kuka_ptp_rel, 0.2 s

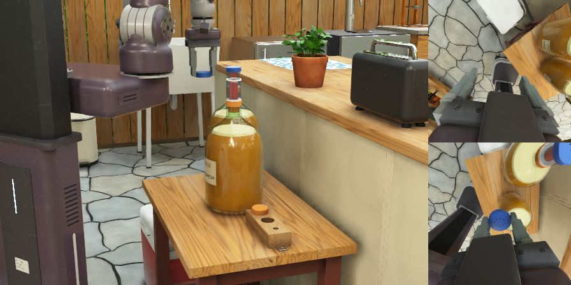R joints -11 20 5 119 1 35 -37, 396 -124 384, 0 1 -100, 73 -68 0, 47. L joints -4 14 27 95 0 44 4, 441 164 388, 0 0 -100, 0 -100 0, 94. Torso joints 709. Base. Camera -983 -1031 615, 82 52 -26, 53 -85 -1

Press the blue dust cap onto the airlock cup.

R: PTP_REL {A1 7.39, A2 -5.46, A3 -0.76, A4 3.30, A5 2.47, A6 1.74, A7 -9.34}
R: GRIP(37.2)
